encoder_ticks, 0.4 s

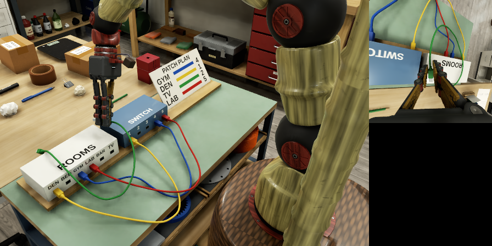R joints 7 17 40 72 22 69 -33, 590 35 117, -23 38 -90, -20 88 43, 13. Torso joints 128. Base. Camera -49 496 670, 48 -64 -60, -79 -61 0
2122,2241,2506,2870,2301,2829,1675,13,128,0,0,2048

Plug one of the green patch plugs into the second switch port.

2123,2014,2593,3075,2110,2611,1566,0,128,0,0,2048
